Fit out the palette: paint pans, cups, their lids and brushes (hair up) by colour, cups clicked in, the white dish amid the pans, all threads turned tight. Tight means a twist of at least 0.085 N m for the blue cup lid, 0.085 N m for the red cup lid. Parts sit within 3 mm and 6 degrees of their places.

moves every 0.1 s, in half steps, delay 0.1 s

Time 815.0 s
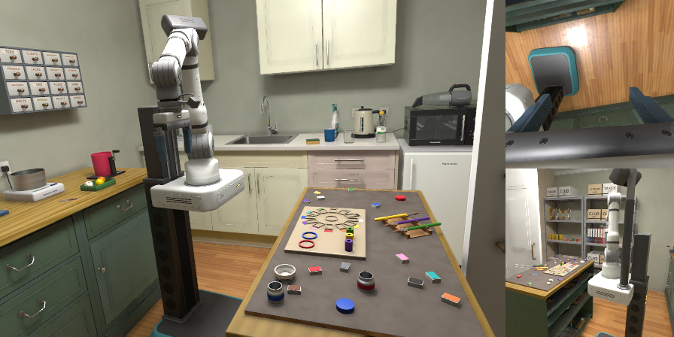C514 R441547484500600499460500408110e440457572

hold
B498500496
B494500486
B488500470
B482501452
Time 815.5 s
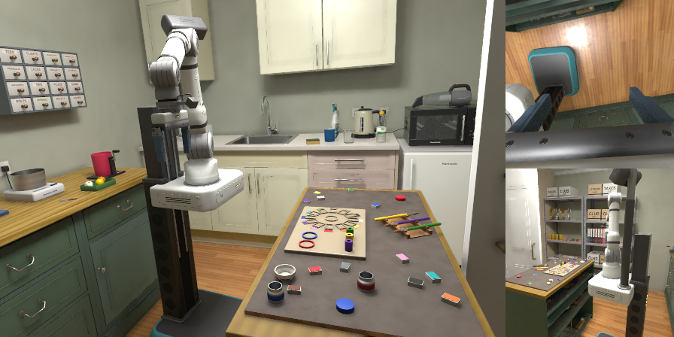C514 R439547485500600500459500409110e439457572

R496500500 B476501435
R496500500 B472501419
B469502407
B468502397
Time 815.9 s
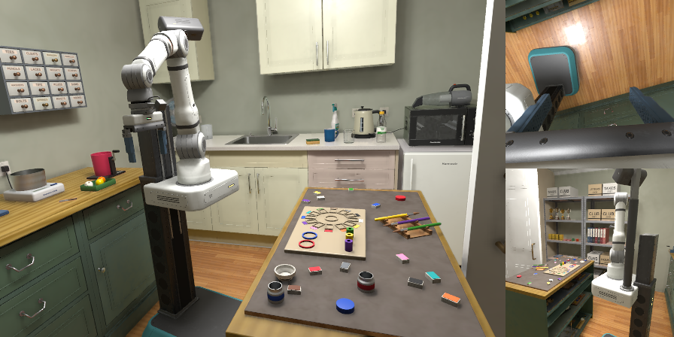C514 R415547489500600500447500415110e429457576

R498500499 B467503391
R498500499500502500500 B467505389
B468505395
B473504404
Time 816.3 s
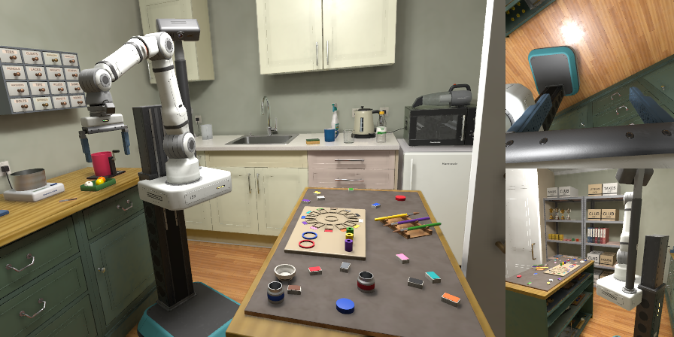C514 R380547501500600500430500429110e412457582

B477506418
R502502496 B480509439
R505496507 B487508459
R504500497500498500500 B495507477
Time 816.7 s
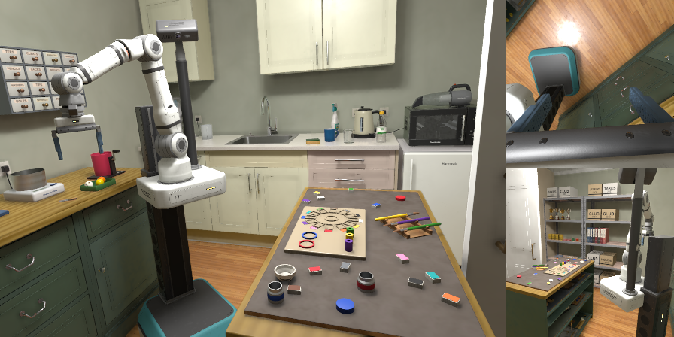C514 R353547516500600499417499444110e399457589

R503504490
R506498501
hold
hold
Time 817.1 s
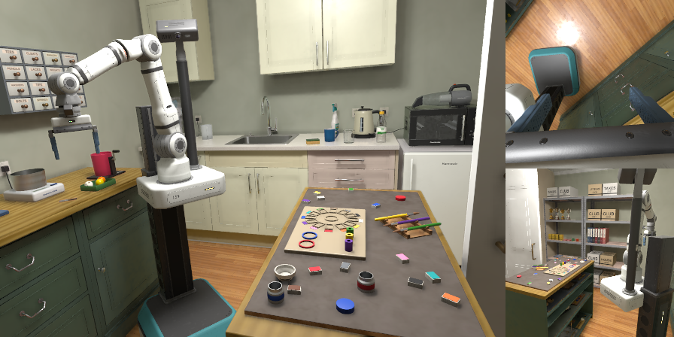C514 R351547516500600499417500445110e397457590

hold
hold
hold
hold
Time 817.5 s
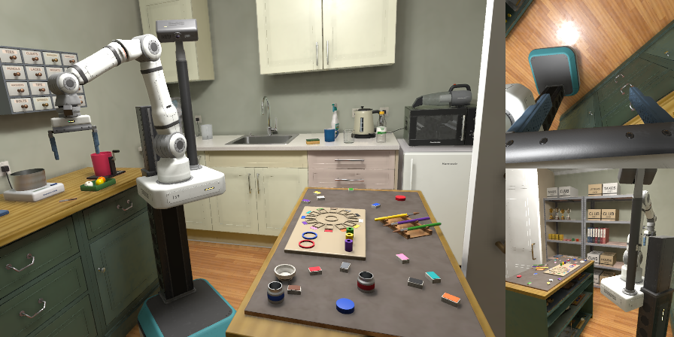C514 R351547515500600499417500445110e397457590

hold
B500500500
B503500498
B510500494
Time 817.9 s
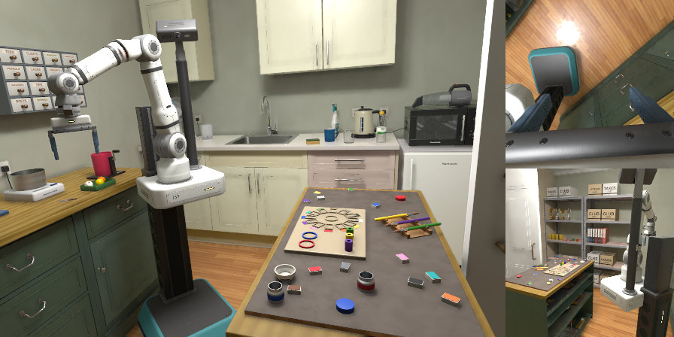C514 R351547515500600499417500445110e397457589

B519500487
B529499478
B537498467
B543497456
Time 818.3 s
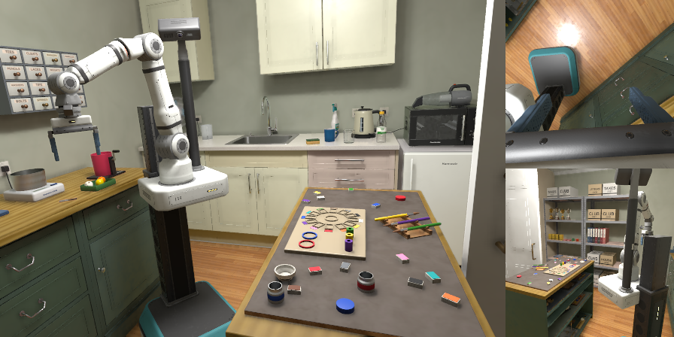C514 R355547508500600499416500445110e401457583

R498500499 B548497450
B552495446
B552495444
B550495446
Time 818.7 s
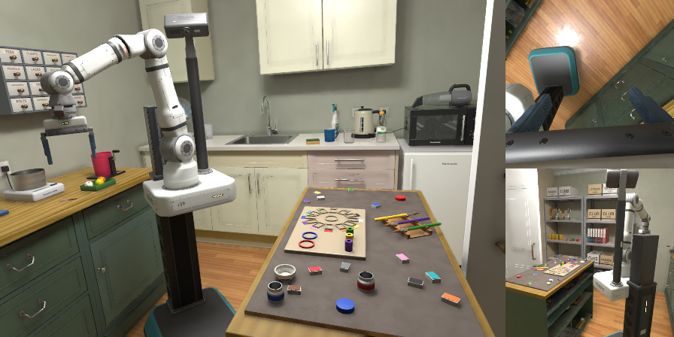C514 R357547494500600499412500452110e409457566

B546494451
B540493457
B531493467
B522493479
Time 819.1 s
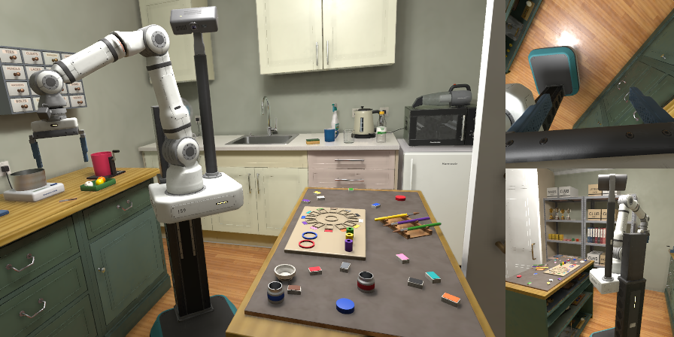C514 R356547484500600500407500462110e415457549

B512492493
R500500500
hold
R501500503
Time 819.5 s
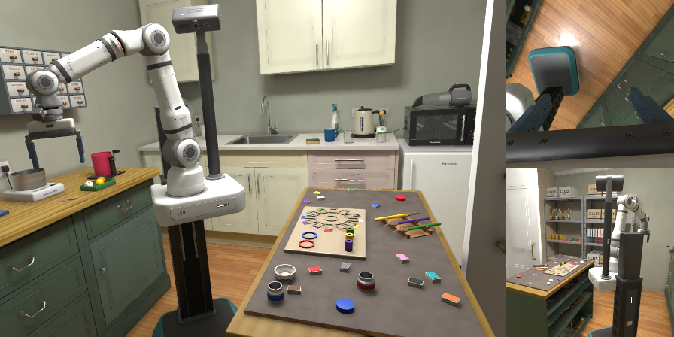C514 R355547482500600499406500465110e417457544

hold
hold
hold
B500500501
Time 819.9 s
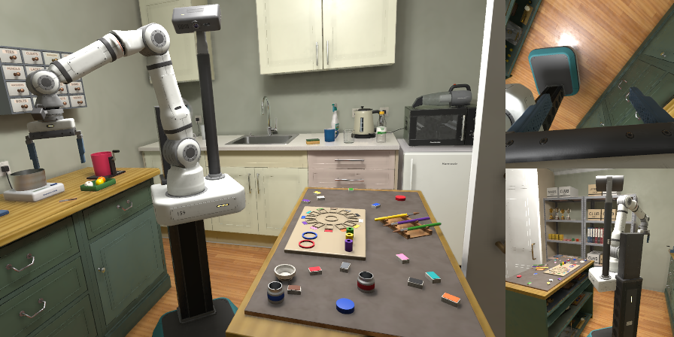C514 R355547482500600500406500465110e417457544

B502500505
B504500515
B507500529
R503500499 B511500544
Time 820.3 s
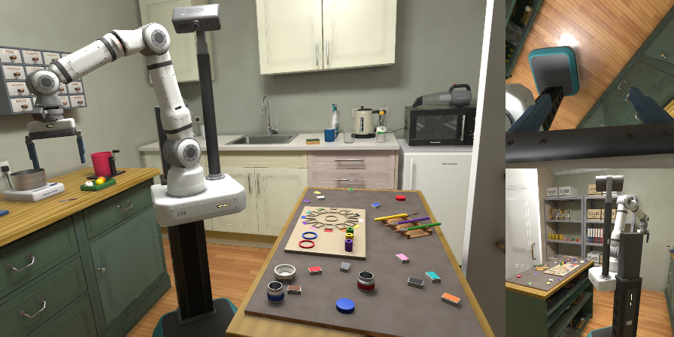C514 R357547480500600499407500464110e418457543

B514501560
B517501576
R501500498 B520502591
B523503604
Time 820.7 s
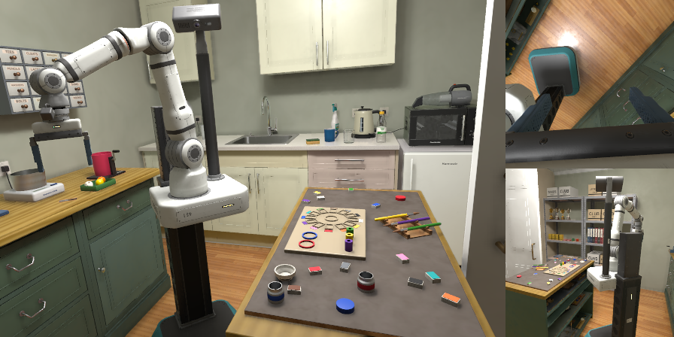C514 R368547469500600499411500455110e422457538

B525502614
R500500500500498500500 B525502622
R497500501 B528505627
B528505630
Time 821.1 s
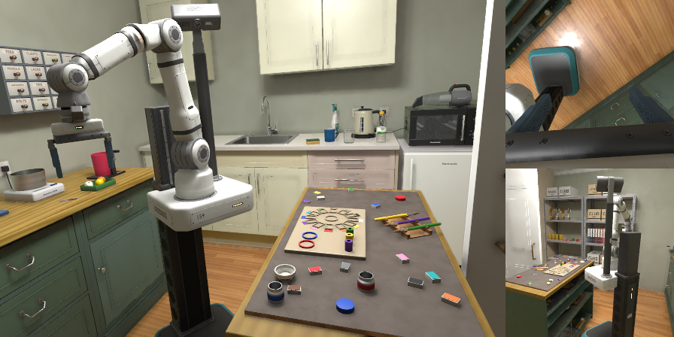C514 R394547450501600499422500437110e432457529

B526503627
B526506623
B527510611
B523505596
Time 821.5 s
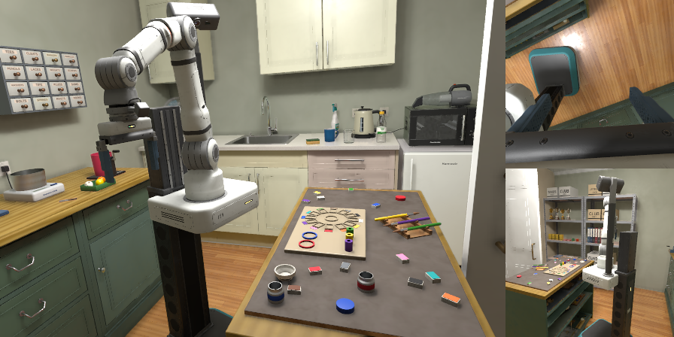C514 R432547436501600500442500418110e448457522

B520504589
R488502496 B520509569
B516508555
R497500501500502500500 B511506545
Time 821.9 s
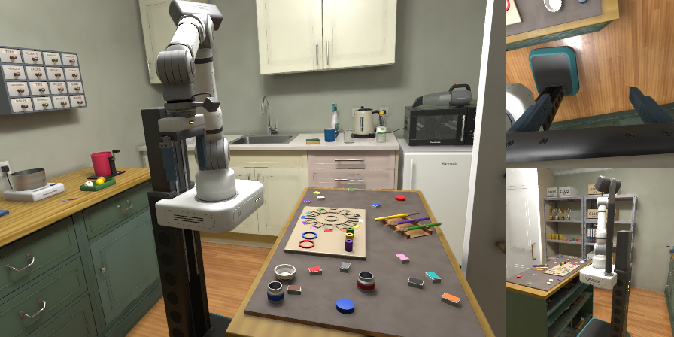C514 R464547433500600499460499408110e460457520

B509508530
R503500504 B505509515
R503498504
R488500496
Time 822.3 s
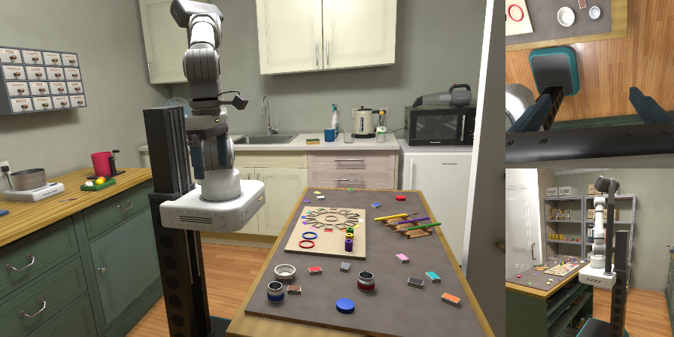C514 R474547432500600500466500406110e465457519

hold
hold
hold
hold
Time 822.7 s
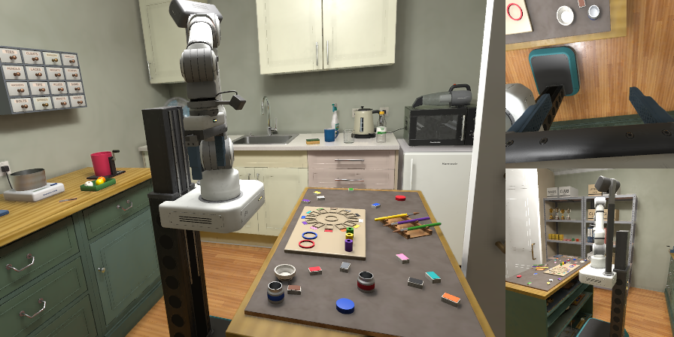C514 R472547431500600500466500406110e465457519

hold
hold
hold
hold
R514506498 B500500500
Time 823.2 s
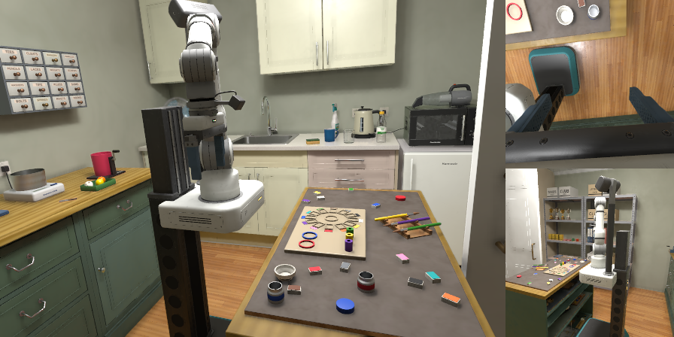C514 R472547431500600500466500406110e465457519

R533516492
R559528485500502500500
R580538479499506497460
R594544477499508497460
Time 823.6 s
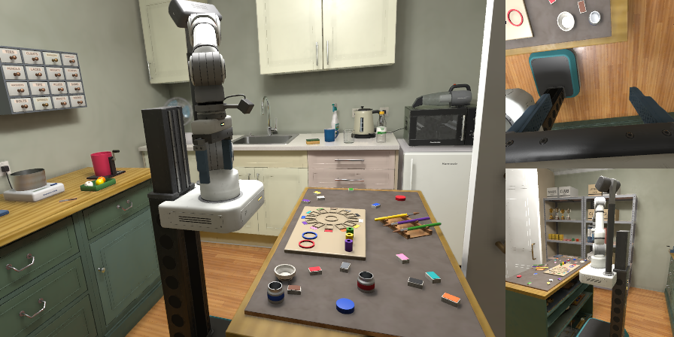C514 R479550430500600500466500406110e467457515

R597546476499510497460
R597546475497512496460
R597546475498514495460
R598546477498514495460
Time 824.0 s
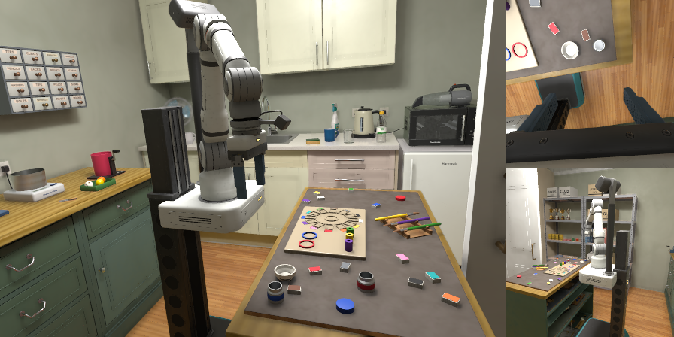C514 R499560425502600499459500409089e473460505

R599546476497514496460
R599546476497514496465
R597546475498514495500
R597546475498512495500
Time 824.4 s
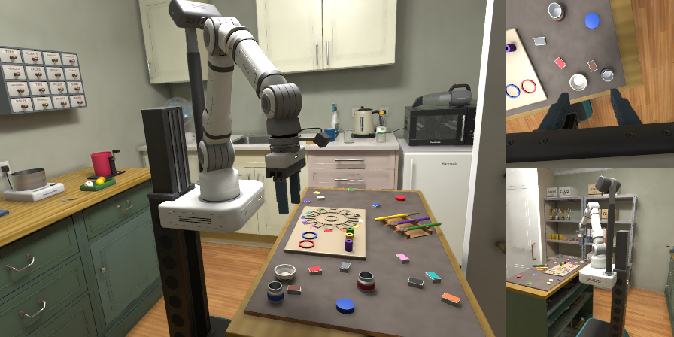C514 R522571420504600497449500414048e485467492

R597546475497512496500
R597546475496514496500
R597546476496514496500
R597546476497514496500
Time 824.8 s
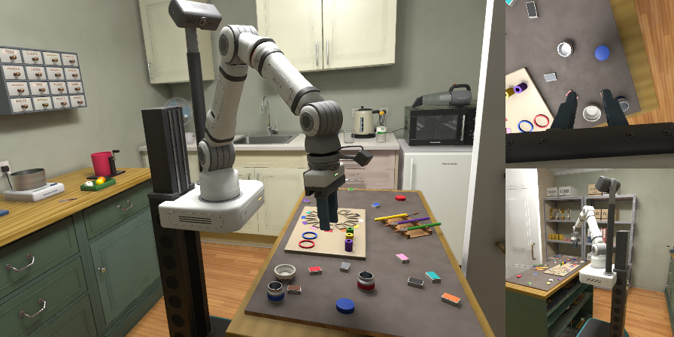C514 R540579415506600495442500419036e494474486

R597546475497514496500
R597548475496514496500
R597546475496512496500
R597546476497512496500
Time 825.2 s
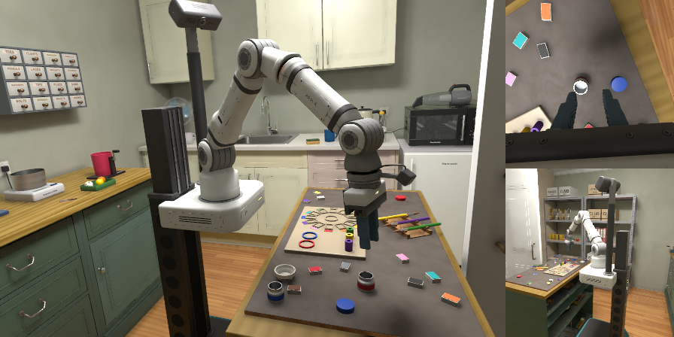C514 R563591409508599492433500426036e510488477

R597546475497514496500
R596546474496512496500
R595546476496512496500
R589550477497510496500
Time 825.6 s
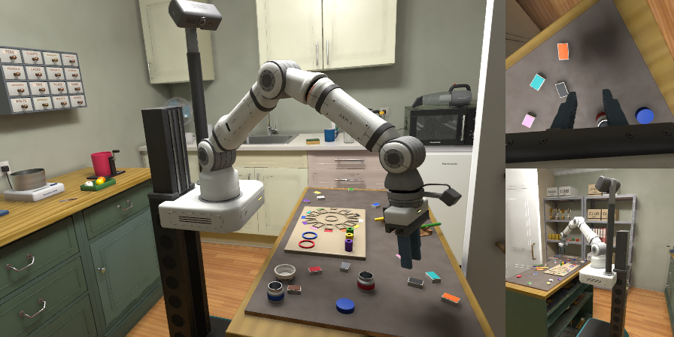C514 R581599405509599490427500432036e520500472

R582554478
R555548485498502499500
R528536494
R508516497
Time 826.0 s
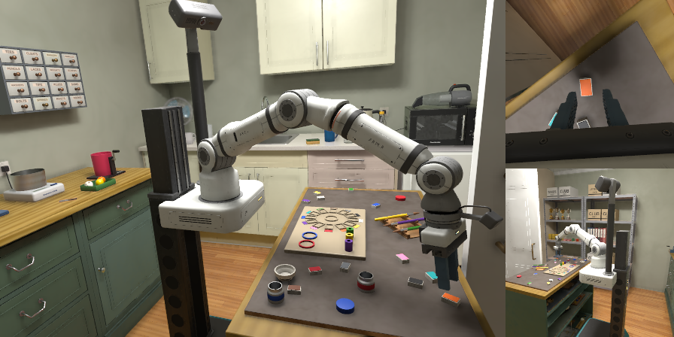C514 R598610401509599488424500435036e530519469

hold
hold
hold
hold
R500500500
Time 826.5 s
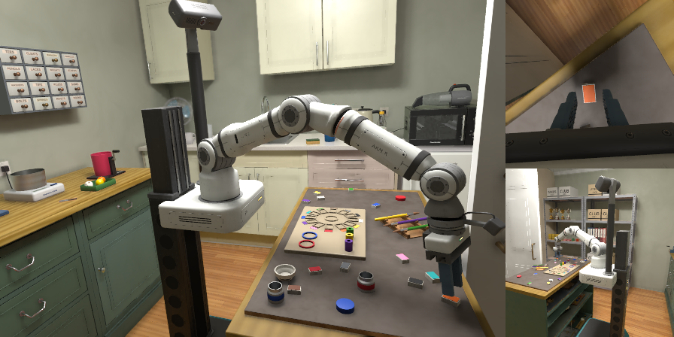C514 R599612401510599488424500435036e531521468

R499504502
R499508502
R499514502
R499522502
R499526502
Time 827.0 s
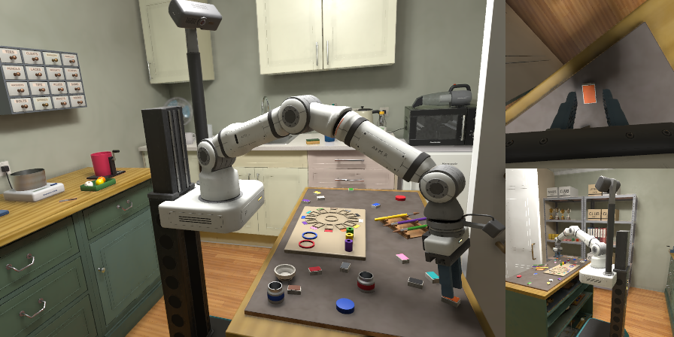C514 R599614401510599488424500435036e531522468

R499520502
R500512500
hold
hold
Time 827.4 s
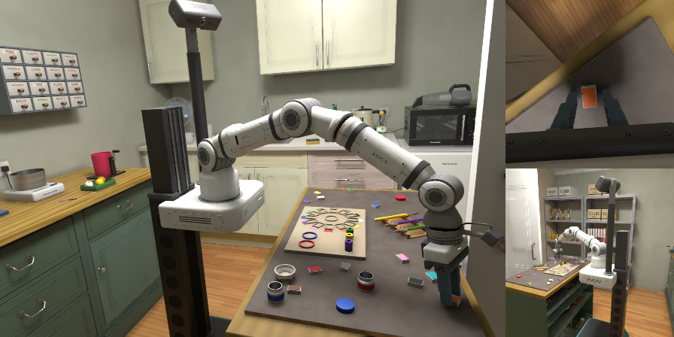C514 R599618401510599488424500435036e532524468

R500500500501500498481
hold
hold
hold
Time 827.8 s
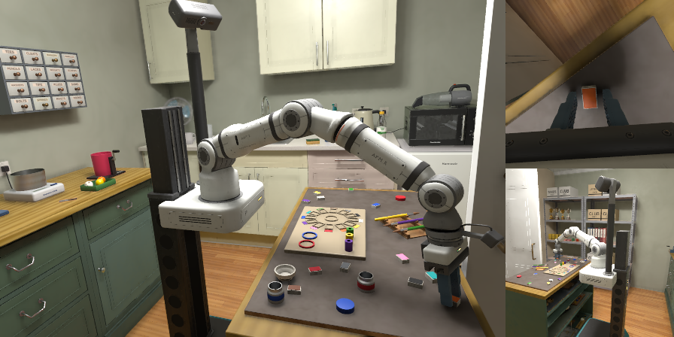C514 R599619401511599488424501435033e532524467

hold
hold
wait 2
R499482502
R498464504
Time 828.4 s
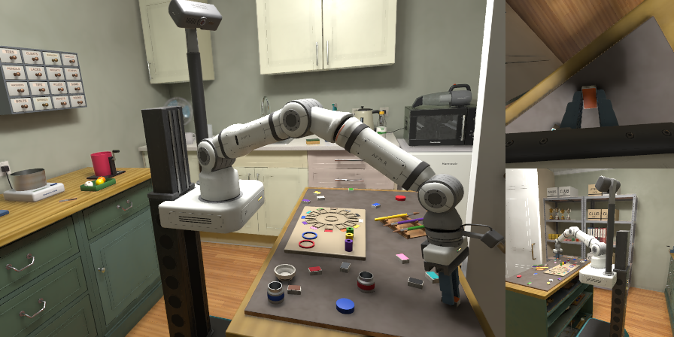C514 R599619401511599488424500435019e532524467

R496436512500502500500
R490420524499504502500
R481424551499510502500
R472444580500514500500
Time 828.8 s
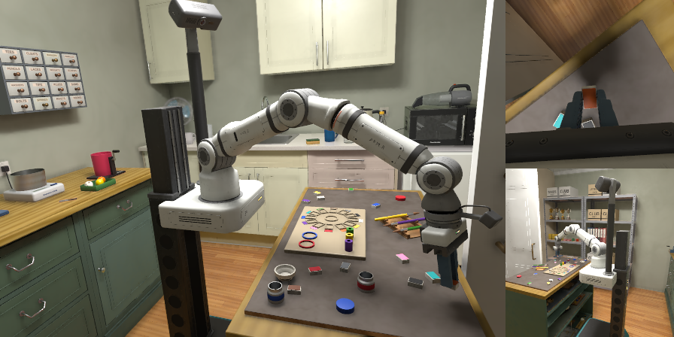C514 R597605405510599487422500437019e529510473

R468470596500514500500
R464488600502514501500
R465500603502516501500
R465500601500516500500
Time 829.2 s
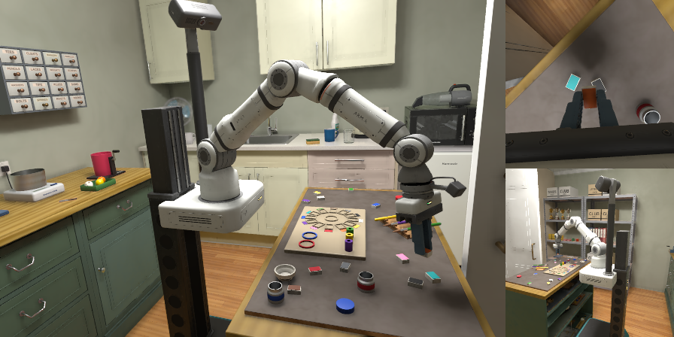C514 R590600424509599487416500446019e524492485

R465500603500516500500
R463498602502516501500
R463498602502516501500
R465500603502516501500
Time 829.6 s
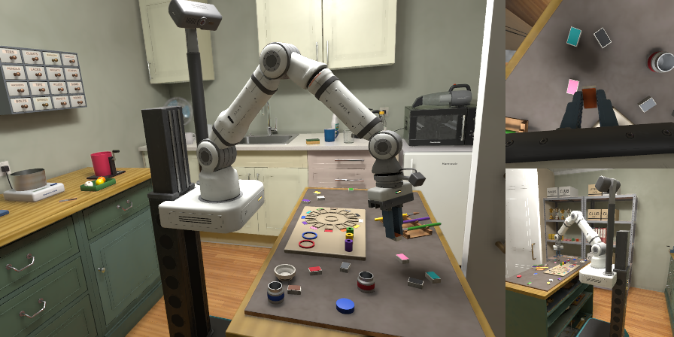C514 R584600443508599486411500455019e520484494

R465500603500516500500
R464500600500516500500
R464498600502516501500
R465500601502516501500
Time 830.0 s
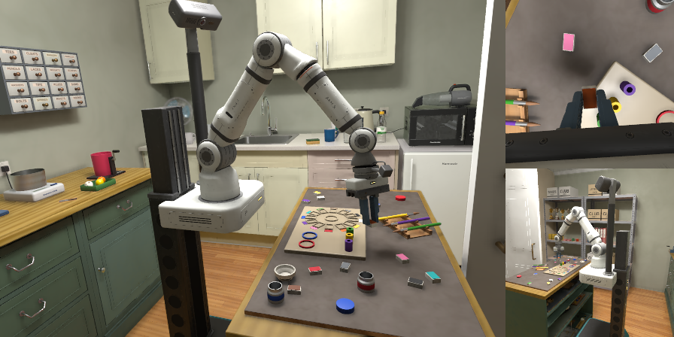C514 R575600467506599485406500467019e515474508

R465502601500514500500
R464508600500514500500
R469528590502512501500
R475548573502508501500
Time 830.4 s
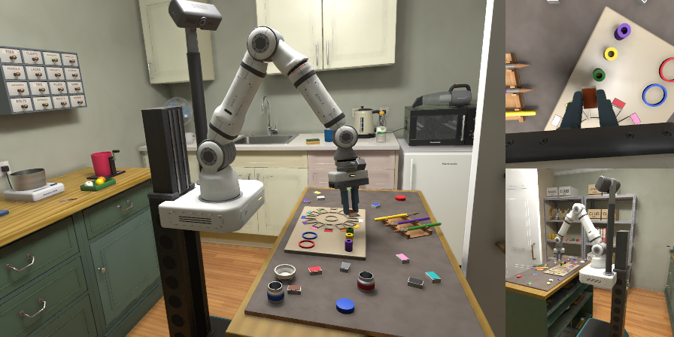C514 R568601489504599484403501477019e513470518

R487552540502504501500
R494540517
R498522504
R500508500500500500500
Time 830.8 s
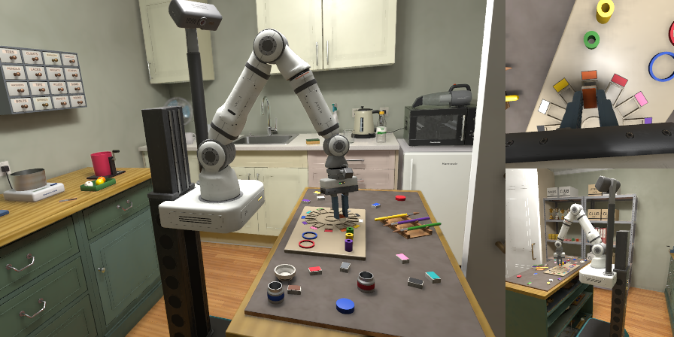C514 R565610496503599485402500480019e518473518

hold
hold
R499504497
R499510497
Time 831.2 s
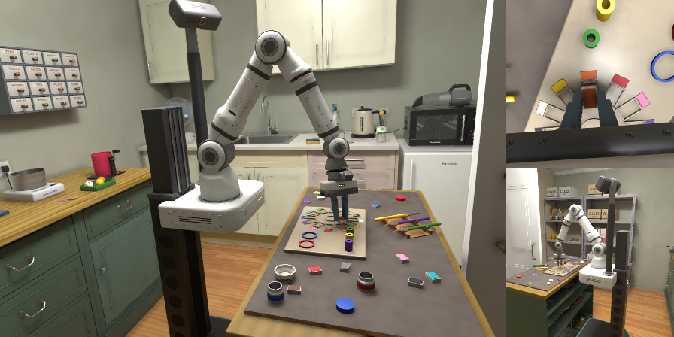C514 R565611496503599485402500480019e518473518

R498514499
R498514499
R500512500
R500510500
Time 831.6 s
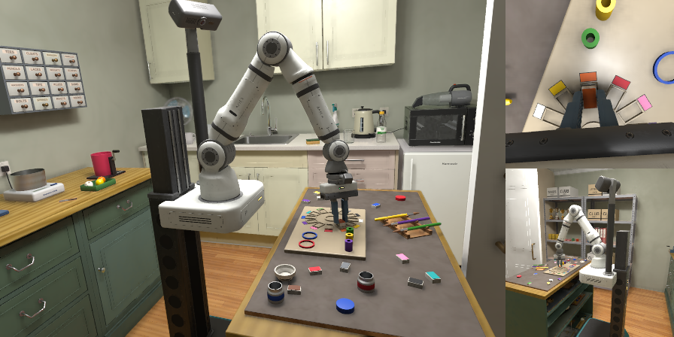C514 R565614496503599485402500480019e520475517

R500508500
R500506500
hold
hold
